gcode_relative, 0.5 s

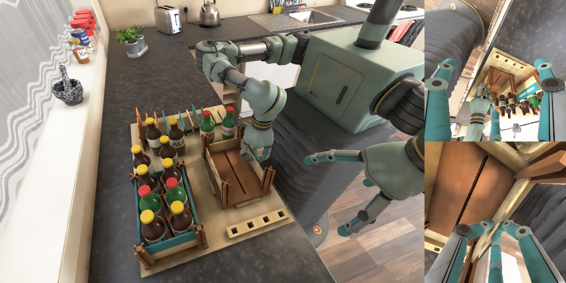R 365 25 73, 2 0 -100, -100 8 -2, 0, tips 0 -11 146, 4 5 145, -5 5 146. L 338 279 242, 13 -31 -94, 63 76 -16, 142, tips 0 82 147, 71 -41 147, -71 -40 147. Base. Camera 659 373 607, -26 -64 -72, -92 40 -2

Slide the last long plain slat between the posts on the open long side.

T1 G91 G1 X-0.3 Y-0.4 Z-0.6 A0.0 B0.0 C0.0 S0.1
T1 M100 (thumb) 0.0 -30.0 19.9
T1 M100 (index) 31.0 20.6 30.0
T1 M100 (middle) -30.9 20.4 30.8
T2 G91 G1 X0.0 Y0.3 Z-0.1
